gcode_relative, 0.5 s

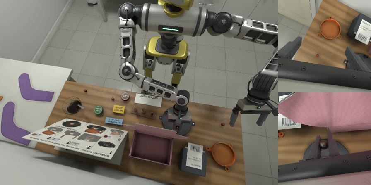R 529 125 103, 59 7 -81, 13 -99 0, 17. L 455 408 218, 56 13 -82, 22 -97 0, 110. Base. Camera 675 0 889, -38 -14 -91, -21 98 -6

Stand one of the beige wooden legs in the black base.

T1 G91 G1 X5.8 Y9.9 Z-14.3 A-0.3 B0.1 C-1.7 S0.0
